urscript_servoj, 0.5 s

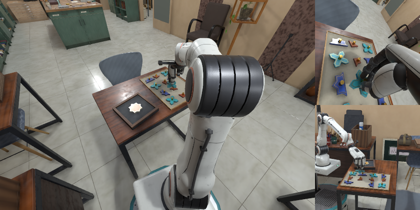R joints 25 7 105 -2 35 -19, 630 -229 107, 2 -1 -100, 94 -33 2, 4, tips 22 53 177, 34 78 178, 9 78 179, -14 57 90, -30 56 81. Torso joints 295. Base. Camera 15 126 612, 64 -26 -73, -37 -93 0
servoj([0.4369, 0.1202, 1.8313, -0.0413, 0.6136, -0.3381])
rq_move(248)
set_thumb([0.022, 0.053, 0.177])
set_index([0.034, 0.078, 0.178])
set_middle([0.009, 0.078, 0.179])
set_ring([-0.014, 0.057, 0.090])
set_little([-0.030, 0.056, 0.081])
set_torso([0.295])
set_base([0.000, 0.000, 0.0000])

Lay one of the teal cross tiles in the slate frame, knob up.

servoj([0.2143, -0.1187, 2.0958, -0.3082, 0.5857, 0.0896])
rq_move(254)
set_thumb([0.021, 0.055, 0.177])
set_index([0.033, 0.078, 0.177])
set_middle([0.009, 0.076, 0.178])
set_ring([-0.014, 0.057, 0.089])
set_little([-0.029, 0.056, 0.081])
